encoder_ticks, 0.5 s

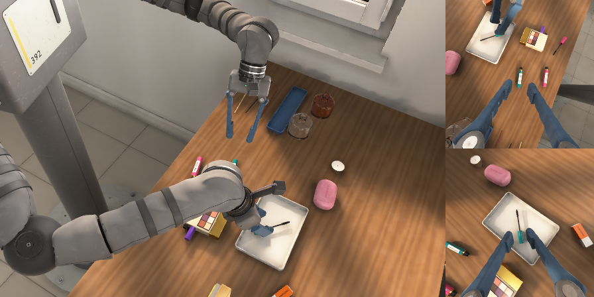R joints 61 34 -67 83 -140 76 -12, 686 -149 858, 39 27 -88, 57 -82 0, 30. L joints 60 26 -55 90 -138 107 -68, 572 44 931, 3 -42 -91, -100 -6 0, 36. Camera 668 -603 1700, -13 60 -79, 96 28 6
2743,2438,1291,2993,454,2915,1908,30,2733,2346,1426,3077,477,3269,1279,36

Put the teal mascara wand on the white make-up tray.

2801,2511,1305,3111,474,3013,1915,30,2733,2345,1426,3077,476,3269,1279,36
